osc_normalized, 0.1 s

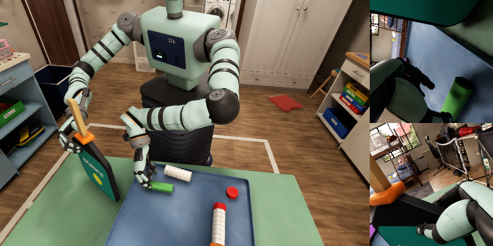R 588 68 187, 5 94 -34, 100 -5 0, 8, tips 13 28 104, 17 48 105, 3 49 105. L 486 235 55, -22 46 -86, -90 -43 1, 27, tips 13 -11 104, 13 -67 105, 5 -36 62. Base. Camera 756 525 599, -66 -43 -62, -57 82 5

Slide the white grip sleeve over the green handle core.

[0.000, 0.000, 0.000, 0.000, 0.000, 0.000, 1.00, 0.000, 0.000, 0.000, 0.000, 0.000, 0.000, 0.000, 0.000, 0.000, -0.001, 0.000, -0.040, 0.000, 0.000, 0.000, 0.42, 0.001, -0.022, 0.000, 0.001, 0.022, 0.000, 0.000, 0.000, 0.000, 0.000, 0.000, 0.000]
